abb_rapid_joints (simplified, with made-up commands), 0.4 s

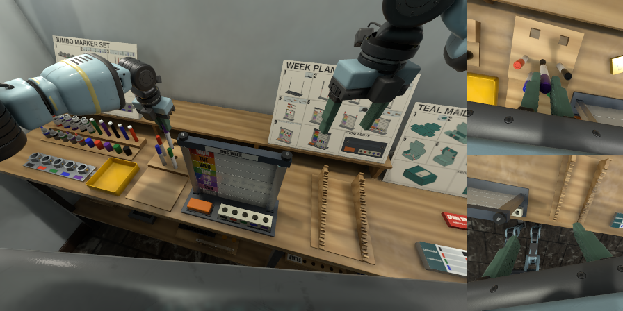R joints 121 42 -91 104 107 -99 51, 432 -200 381, 0 -1 -100, 21 -98 0, 80. L joints 102 34 -100 65 91 -71 18, 624 283 192, 18 -3 -98, -23 -97 -1, 16. Torso joints 503. Base. Head 4 48. Camera 112 5 626, 67 5 -74, 7 -100 0
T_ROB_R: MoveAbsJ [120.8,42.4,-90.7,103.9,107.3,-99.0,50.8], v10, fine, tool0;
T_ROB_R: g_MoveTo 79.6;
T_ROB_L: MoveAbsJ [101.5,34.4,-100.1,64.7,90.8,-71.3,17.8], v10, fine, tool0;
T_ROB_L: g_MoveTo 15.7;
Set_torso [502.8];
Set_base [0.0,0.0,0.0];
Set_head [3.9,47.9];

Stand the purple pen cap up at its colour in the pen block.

T_ROB_R: MoveAbsJ [120.9,42.4,-90.6,103.9,107.3,-99.0,50.8], v10, fine, tool0;
T_ROB_L: MoveAbsJ [110.5,42.4,-99.8,83.4,92.2,-78.6,27.8], v300, fine, tool0;
T_ROB_L: g_MoveTo 0.3;
Set_base [0.1,0.1,0.0];
